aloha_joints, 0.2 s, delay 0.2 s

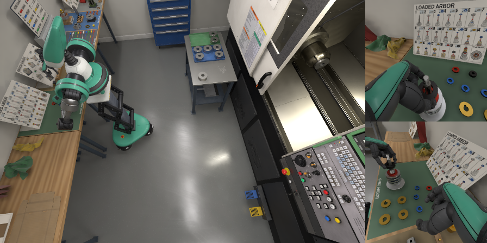R joints 54 49 -51 57 112 -85 -48, 487 -301 196, -41 29 -86, 58 81 0, 28, tips 15 17 124, 15 77 125, 6 44 74, -10 40 66, -21 39 59. L joints 39 29 -78 120 -2 -91 124, 396 -13 158, 29 -40 -87, -82 -58 -1, 29, tips 15 -15 124, 14 -74 125, 6 -45 63, -11 -43 56, -22 -42 51. Torso joints 429. Base. Camera -684 943 1361, -4 -43 -90, -99 13 -2
[0.674, 0.508, -1.357, 2.092, -0.040, -1.595, 2.162, 0.31, 0.015, -0.015, 0.124, 0.014, -0.074, 0.125, 0.006, -0.045, 0.063, -0.011, -0.043, 0.056, -0.022, -0.042, 0.051, 0.941, 0.858, -0.894, 0.991, 1.958, -1.484, -0.829, 0.30, 0.015, 0.017, 0.124, 0.015, 0.077, 0.125, 0.006, 0.044, 0.074, -0.010, 0.040, 0.066, -0.021, 0.039, 0.059, 0.429, 0.000, 0.000, 0.000]

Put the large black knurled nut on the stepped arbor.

[0.654, 0.508, -1.370, 2.065, -0.066, -1.563, 2.176, 0.15, 0.016, -0.038, 0.120, 0.017, -0.054, 0.120, 0.006, -0.044, 0.063, -0.011, -0.044, 0.055, -0.022, -0.042, 0.051, 0.941, 0.859, -0.894, 0.992, 1.958, -1.484, -0.829, 0.29, 0.015, 0.017, 0.124, 0.015, 0.077, 0.125, 0.006, 0.044, 0.074, -0.010, 0.040, 0.066, -0.021, 0.039, 0.059, 0.429, 0.000, 0.000, 0.000]
